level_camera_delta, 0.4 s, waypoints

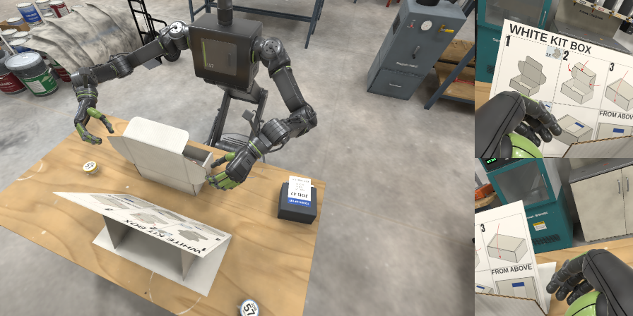R -455 567 551, 70 57 -43, -53 0 -85, 34, tips 15 22 124, 21 72 125, 4 71 125, -12 71 121, -28 74 109. L -72 569 399, -80 57 15, 19 1 98, 34, tips 15 -23 124, 21 -71 125, 4 -72 125, -13 -72 121, -28 -74 109. Base. Camera 767, 1 78 62, 100 -1 0

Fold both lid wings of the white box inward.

R526506482500500500487t500506500i500493500m500491500r500493500l500490500 L471500509500499500486t500492500i500507500m500509500r500507500l500509500 B500500500
